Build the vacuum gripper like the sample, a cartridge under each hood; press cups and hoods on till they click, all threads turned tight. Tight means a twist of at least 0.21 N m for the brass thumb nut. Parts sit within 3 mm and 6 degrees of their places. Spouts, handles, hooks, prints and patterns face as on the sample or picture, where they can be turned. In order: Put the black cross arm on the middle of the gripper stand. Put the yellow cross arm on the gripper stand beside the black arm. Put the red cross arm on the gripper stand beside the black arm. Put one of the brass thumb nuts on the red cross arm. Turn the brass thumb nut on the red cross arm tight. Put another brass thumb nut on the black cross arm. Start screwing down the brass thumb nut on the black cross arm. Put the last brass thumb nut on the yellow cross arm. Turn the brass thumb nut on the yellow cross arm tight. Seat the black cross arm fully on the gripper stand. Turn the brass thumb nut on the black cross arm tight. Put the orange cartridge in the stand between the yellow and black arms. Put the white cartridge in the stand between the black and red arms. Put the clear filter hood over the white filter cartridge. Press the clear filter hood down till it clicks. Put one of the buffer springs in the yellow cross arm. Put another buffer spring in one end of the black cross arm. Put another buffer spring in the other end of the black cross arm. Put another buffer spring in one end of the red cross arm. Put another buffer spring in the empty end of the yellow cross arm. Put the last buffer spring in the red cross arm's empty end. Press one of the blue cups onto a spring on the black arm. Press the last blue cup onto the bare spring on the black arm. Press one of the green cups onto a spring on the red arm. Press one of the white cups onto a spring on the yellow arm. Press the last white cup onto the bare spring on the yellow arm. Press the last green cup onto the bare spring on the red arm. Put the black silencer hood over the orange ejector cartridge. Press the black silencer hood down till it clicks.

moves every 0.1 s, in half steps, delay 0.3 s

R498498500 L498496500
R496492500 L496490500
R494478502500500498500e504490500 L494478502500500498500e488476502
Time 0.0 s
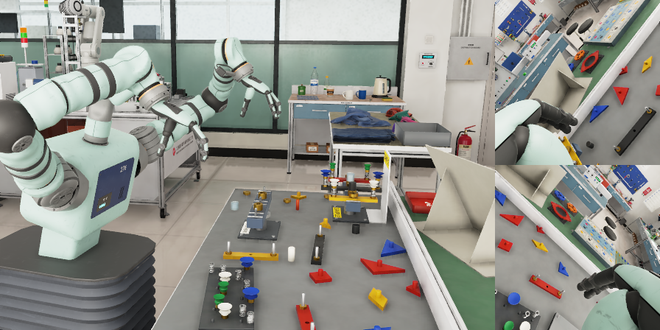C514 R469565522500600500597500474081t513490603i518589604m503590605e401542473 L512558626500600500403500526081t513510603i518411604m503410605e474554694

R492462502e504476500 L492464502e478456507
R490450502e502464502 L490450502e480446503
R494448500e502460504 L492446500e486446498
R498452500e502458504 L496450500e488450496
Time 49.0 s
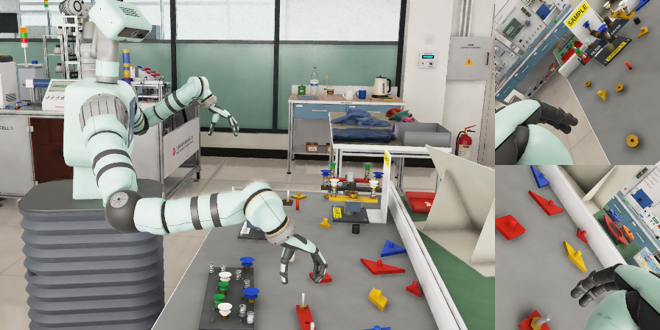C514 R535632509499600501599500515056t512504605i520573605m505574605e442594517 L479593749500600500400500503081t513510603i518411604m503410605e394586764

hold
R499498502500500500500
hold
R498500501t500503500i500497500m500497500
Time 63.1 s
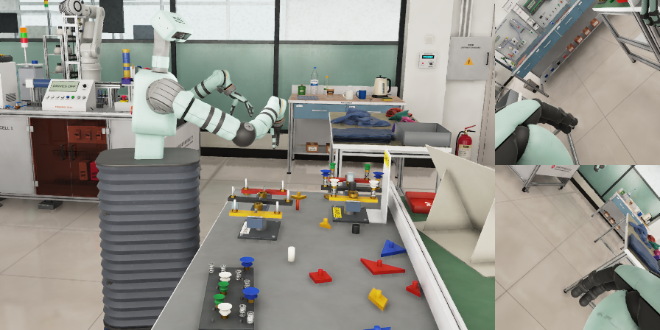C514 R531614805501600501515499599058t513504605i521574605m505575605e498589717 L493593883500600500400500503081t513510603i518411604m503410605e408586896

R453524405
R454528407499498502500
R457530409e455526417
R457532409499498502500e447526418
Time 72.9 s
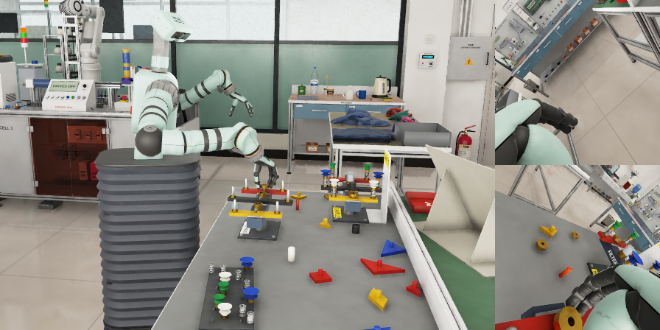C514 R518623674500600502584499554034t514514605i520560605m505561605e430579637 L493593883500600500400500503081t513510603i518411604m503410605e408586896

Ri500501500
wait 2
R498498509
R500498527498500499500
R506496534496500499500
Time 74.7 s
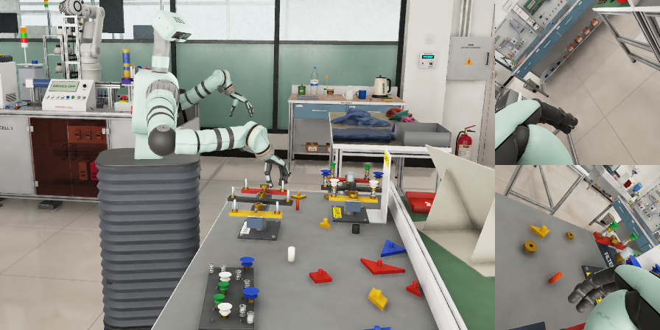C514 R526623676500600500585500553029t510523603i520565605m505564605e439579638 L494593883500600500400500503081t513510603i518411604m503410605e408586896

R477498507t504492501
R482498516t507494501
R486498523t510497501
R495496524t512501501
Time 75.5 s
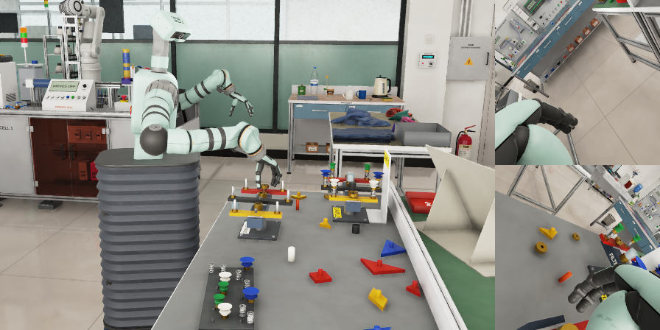C514 R520623678500600500584500554049t513503604i520565605m505564605e435579637 L493593882500600500400500503081t513510603i518411604m503410605e408586896

R522498491t497513499e516510506
R518498482t495510499
R510498476t493505499
R501498475t491500500
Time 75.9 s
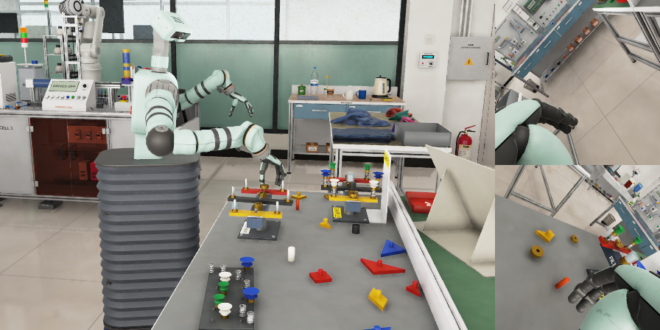C514 R525623680500600500585500553037t522515604i520565605m505564605e439580638 L493593883500600500400500503081t513510603i518411604m503410605e408586896

R490500474t490496501
R481500478t491492501
R475500486t493488502
R474500495t497484502
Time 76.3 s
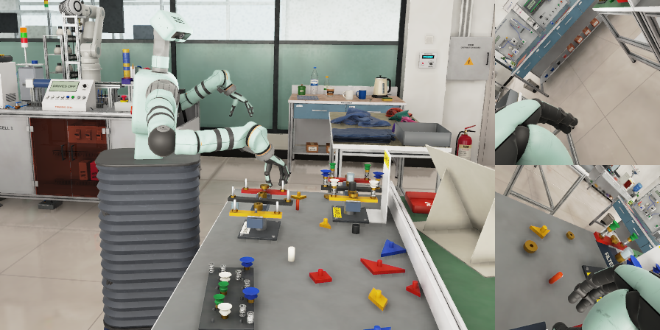C514 R526623676500600500584500554026t515526602i520565605m505564605e438579638 L494593883500600500400500503081t513510603i518411604m503410605e408586896

R473500506t501482503
R477500515t506484502
R484498523t510489502
R495496526t512496501
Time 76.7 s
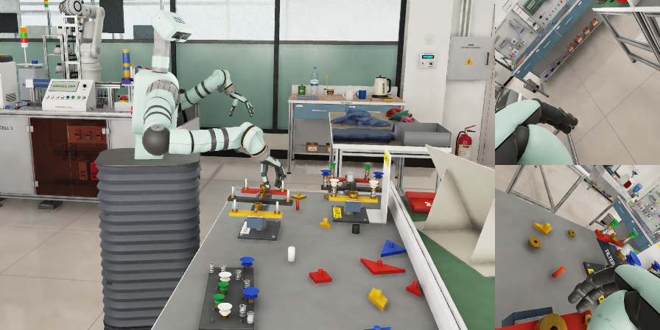C514 R523623674500600500584500554032t503520603i520565605m505564605e435579637 L494593882500600500400500503081t513510603i518411604m503410605e408586896

R507498525t511502501
R516498518t508506500
R520496511t505510500
R521498500t501513500
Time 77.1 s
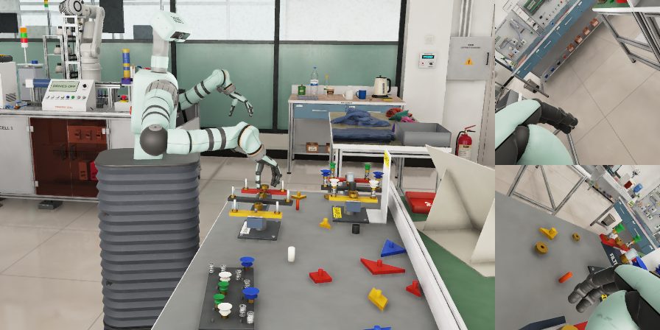C514 R521624679500600500584500554051t513501605i520565605m505564605e435579637 L493593883500600500400500503081t513510603i518411604m503410605e408586896

R521498492t497514500
R516498483t495512500
R511498474t493509499
R502500472t491504500
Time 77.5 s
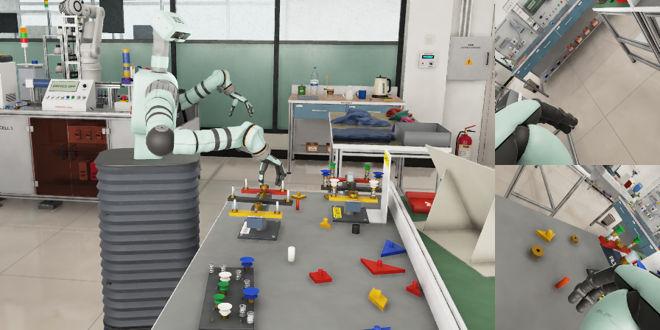C514 R525624680500600500585500553042t523510604i520565605m505564605e439580638 L493593883500600500400500503081t513510603i518411604m503410605e408586896

R492500473t489498500
R483500476t487494501
R475502484t488488501
R472502496t492484502
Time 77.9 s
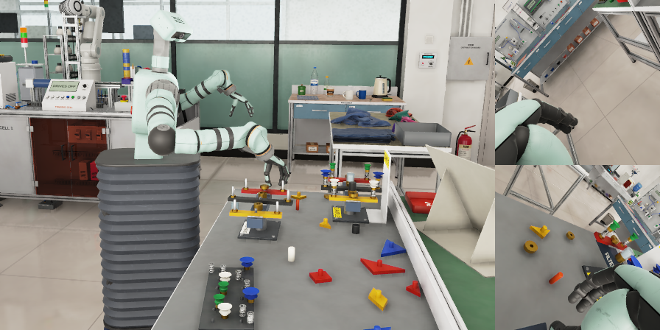C514 R526623676500600500585500553025t518527602i520565605m505564605e439579637 L494593883500600500400500503081t513510603i518411604m503410605e408586896

R472502504t498481502
R477500513t504482502e488508501
R485498521t509486502
R495498526t512493502
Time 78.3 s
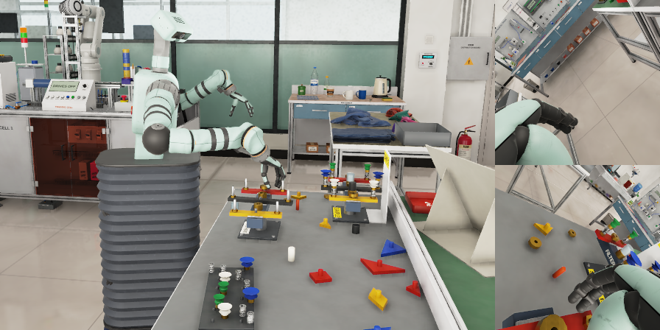C514 R523624674500600500584500554030t502522602i520565605m505564605e435578637 L494593883500600500400500503081t513510603i518411604m503410605e408586896

R505498526t512500501
R514496519t511506501
R520496511t508511501
R521498502t503514500
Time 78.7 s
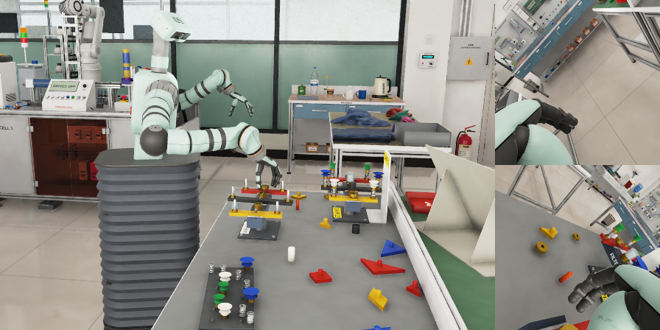C514 R521624679500600500584500554052t510500604i520565605m505564605e435579637 L493593882500600500400500503081t513510603i518411604m503410605e408586896

R523498493t499516500
R518498484t496515500
R512498476t493512500
R502498472t491507500
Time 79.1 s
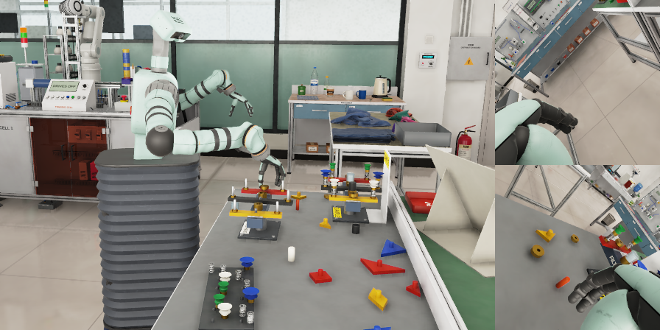C514 R525624680500600500585500553044t524508604i520565605m505564605e439580638 L493593883500600500400500503081t513510603i518411604m503410605e408586896

R492498473t490501500
R483500478t488496500
R477500484t488491501
R471500494t491486502
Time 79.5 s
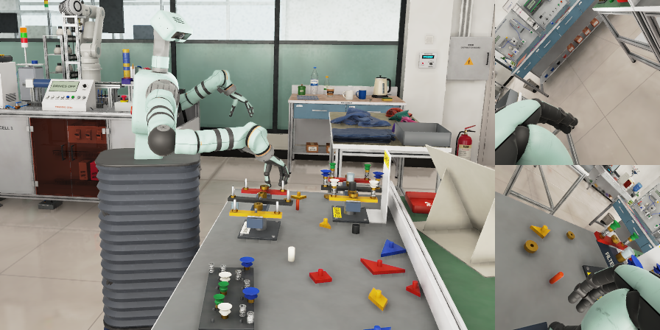C514 R526624676500600500585500553026t519526603i520565605m505564605e439579637 L494593883500600500400500503081t513510603i518411604m503410605e408586896

R472500504t496482502
R478500509t502480502
Rt507482502
Rt512488502
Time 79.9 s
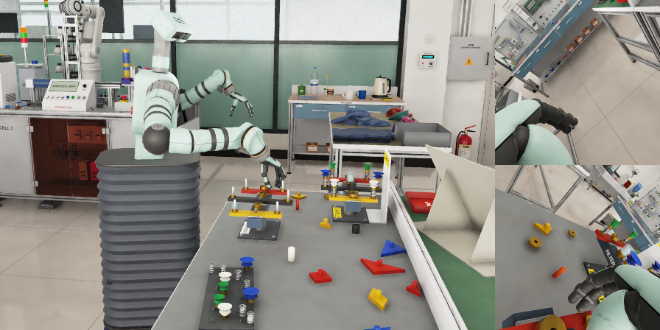C514 R522624674501600500584500554028t501524602i520565605m505564605e434578637 L494593883500600500400500503081t513510603i518411604m503410605e408586896

Rt512495501
Rt510499501
Rt507503501
Rt504505501
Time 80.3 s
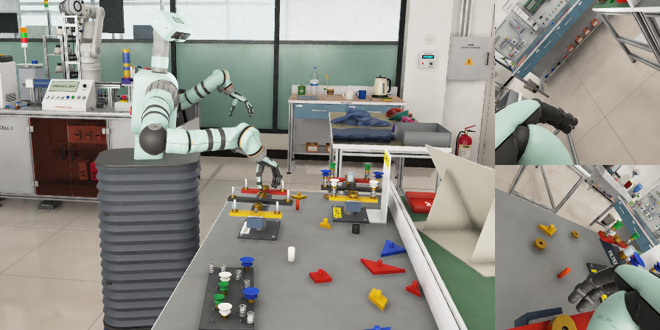C514 R520624675500600500584500554047t510505604i520565605m505564605e433578636 L493593883500600500400500503081t513510603i518411604m503410605e408586896

Rt502507500
Rt501508500
Rt500509500
Rt499510500
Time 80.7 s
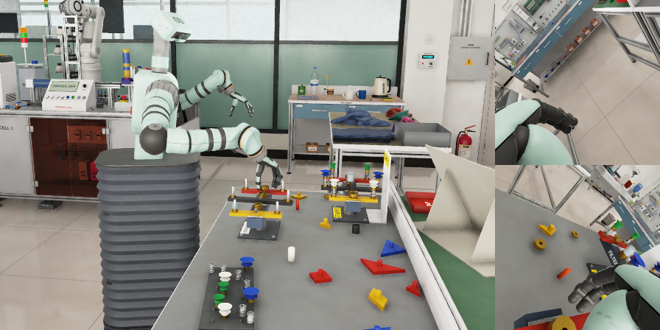C514 R521624675500600500584500554046t516506605i520565605m505564605e433578637 L493593883500600500400500503081t513510603i518411604m503410605e408586896

Rt499511499
Rt498512499
Rt498513499
Rt498513499
R501498510t498514498
R502498520t498515498
R507498525t499516498
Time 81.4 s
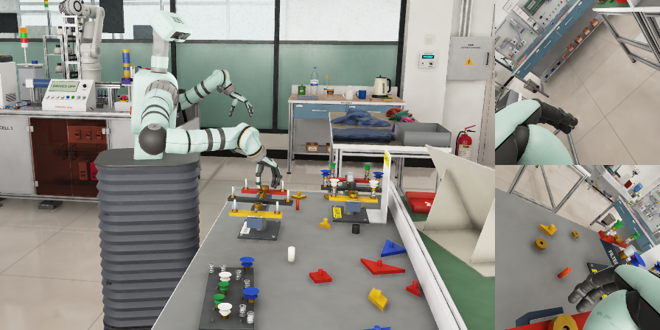C514 R520624675500600500584500554043t514509605i520565605m505564605e433578636 L493593882500600500400500503081t513510603i518411604m503410605e408586896

R517496522t500518498
R523496516t499520498
R529496508t495519497
R529490500
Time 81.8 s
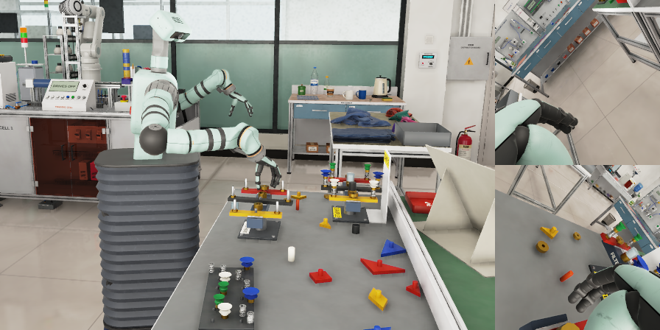C514 R520624678500600500584500554044t515508605i520565605m505564605e436578637 L493593882500600500400500503081t513510603i518411604m503410605e408586896

R524478495t497497500
R507472481t500489502
R489476464t501488502e484488494
R488494458
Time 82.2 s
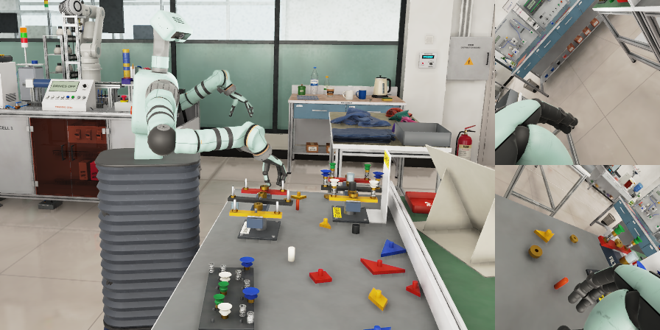C514 R526623680500600500584500554025t512527602i520565605m505564605e441578637 L494593883500600500400500503081t513510603i518411604m503410605e408586896

R493514462
R490522480t500498500
R479518500
R475508516
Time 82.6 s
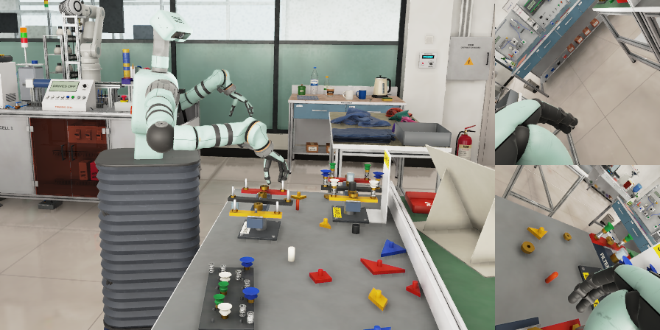C514 R526620673500600500584500554036t513516604i520565605m505564605e437577637 L493593883500600500400500503081t513510603i518411604m503410605e408586896

R476500526
R482498530
R490496530t507502501
R502496529t509507501
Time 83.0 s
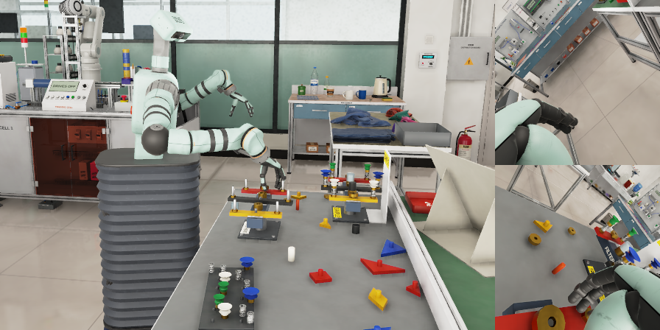C514 R522624673500600500584500554039t509513604i520565605m505565605e434578637 L494593882500600500400500503081t513510603i518411604m503410605e408586896

R514496525t509510501
R520496519t507515500
R527494513t506520500
R529486506t500522499
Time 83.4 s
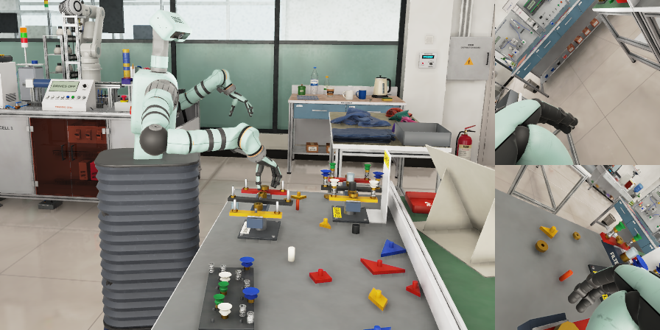C514 R520624678500600500584500554050t511502604i520565605m505565605e435579637 L493593882500600500400500503081t513510603i518411604m503410605e408586896

R529478498t496518498
R513474480t494507499
R491476461t495496500
R487492456t496492501
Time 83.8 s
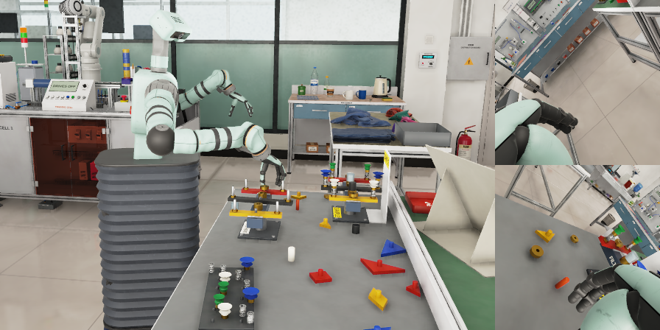C514 R525623681500600500584500554037t520515605i520565605m505565605e440579638 L493593883500600500400500503081t513510603i518411604m503410605e408586896

R493514462t497492501
R489520482e487520504
R480518502
R475510516t500499500
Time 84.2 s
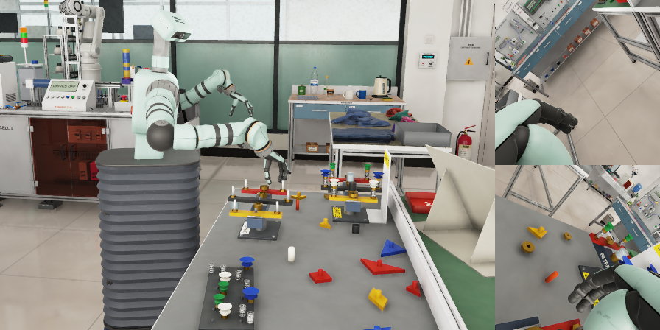C514 R526620673500600500584500554035t514518604i520565605m505565605e437576636 L493593883500600500400500503081t513510603i518411604m503410605e408586896

R476500526
R484498530
R490496530t507502500
R500494529t511505500
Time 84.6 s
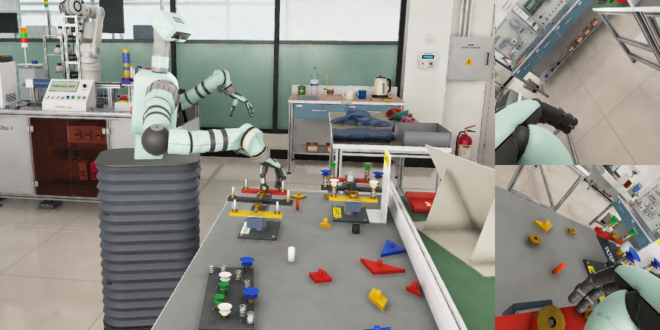C514 R522624673500600500584500554039t509513604i520565605m505565605e434578637 L494593883500600500400500503081t513510603i518411604m503410605e408586896

R510494528t514509501
R517494524t513515500
R525494520t515520500
R530486516t515526499
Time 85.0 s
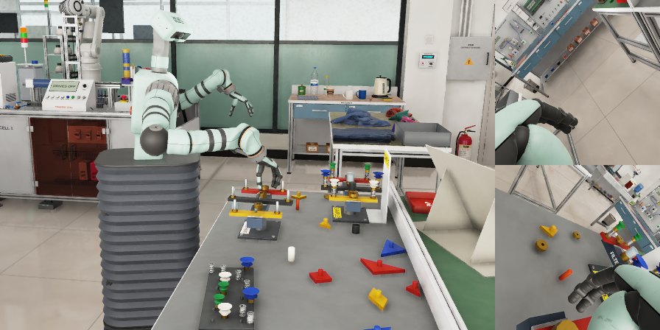C514 R521624677500600499584500554050t505502603i520565605m505565605e435579637 L493593882500600500400500503081t513510603i518411604m503410605e408586896

R534474511t507531498
R521474486
R497478461t494504500
R480490452t492493501
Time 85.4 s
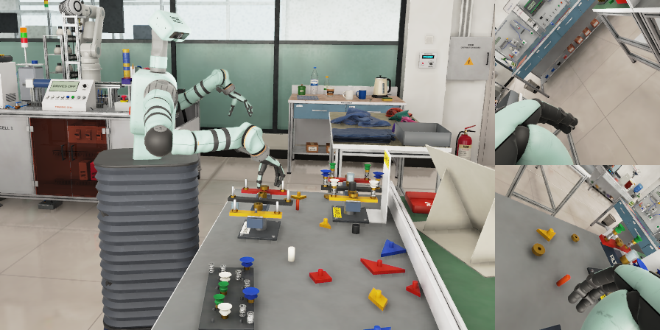C514 R525623680500600500584500554041t523511604i520565605m505565605e441578638 L492593883500600500400500503081t513510603i518411604m503410605e408586896

R475504457t492490502
R472514477t495492501
R468516499
R472512512e478512502
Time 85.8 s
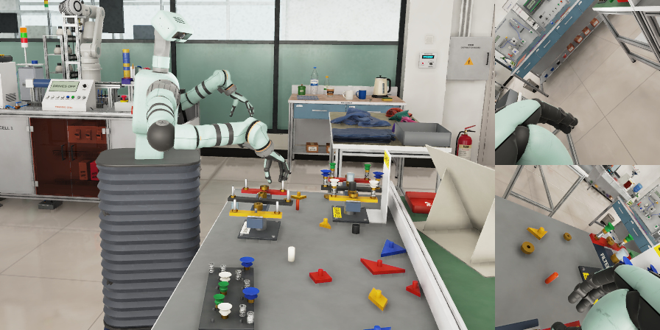C514 R525620673500600500584500554032t516521604i520565605m505565605e436576636 L493593883500600500400500503081t513510603i518411604m503410605e408586896

R478508517
R485504513
hold
hold
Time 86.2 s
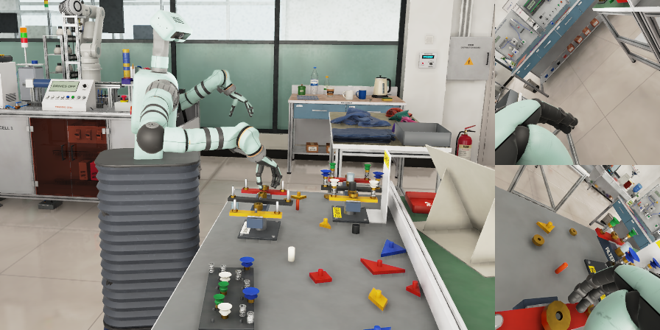C514 R519624672500600500584500554037t513515604i520565605m505565605e430578636 L493593883500600500400500503081t513510603i518411604m503410605e408586896

hold
Rt500502500i500499500m500499500
Rt500505500i500496500m500495500
R498496501
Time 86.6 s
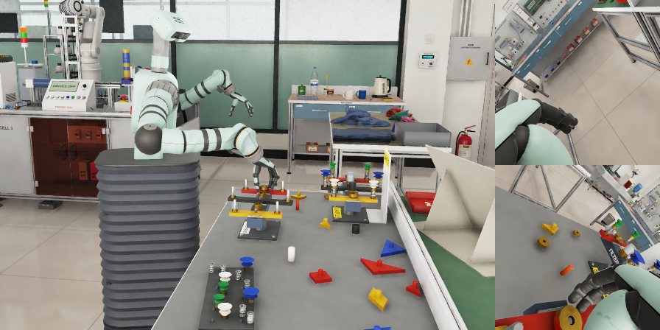C514 R518624673500600500584500554037t513515604i520565605m505565605e430578636 L493593883500600500400500503081t513510603i518411604m503410605e408586896

Rt499504500i500495500m500495500
Rt499499500i500496500m500495500
Ri500496500m500495500
Ri500496500m500495500
Ri500496500m500495500
